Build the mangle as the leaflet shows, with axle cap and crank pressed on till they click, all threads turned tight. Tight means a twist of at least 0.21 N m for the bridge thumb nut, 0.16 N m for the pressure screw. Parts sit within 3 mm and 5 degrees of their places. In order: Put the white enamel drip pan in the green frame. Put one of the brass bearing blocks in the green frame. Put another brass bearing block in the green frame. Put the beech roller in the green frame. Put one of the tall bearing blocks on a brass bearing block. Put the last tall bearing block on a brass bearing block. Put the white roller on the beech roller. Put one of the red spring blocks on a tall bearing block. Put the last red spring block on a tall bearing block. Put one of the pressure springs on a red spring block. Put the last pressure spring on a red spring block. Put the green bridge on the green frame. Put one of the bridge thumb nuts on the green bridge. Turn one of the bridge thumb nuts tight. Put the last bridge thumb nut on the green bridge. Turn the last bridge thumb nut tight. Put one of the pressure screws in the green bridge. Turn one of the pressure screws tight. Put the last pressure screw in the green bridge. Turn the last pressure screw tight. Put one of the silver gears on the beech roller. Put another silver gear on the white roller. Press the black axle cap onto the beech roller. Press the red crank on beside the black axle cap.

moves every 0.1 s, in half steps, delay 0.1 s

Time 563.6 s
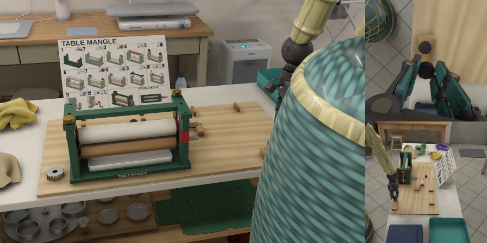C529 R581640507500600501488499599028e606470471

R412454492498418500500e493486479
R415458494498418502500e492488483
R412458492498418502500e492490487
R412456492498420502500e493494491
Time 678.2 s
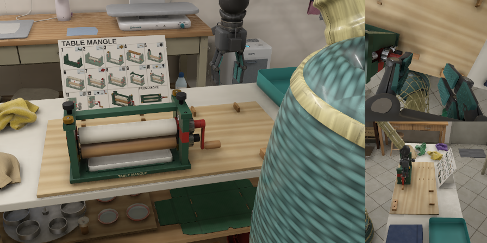C529 R536610519499600500597501522060e536465436

done
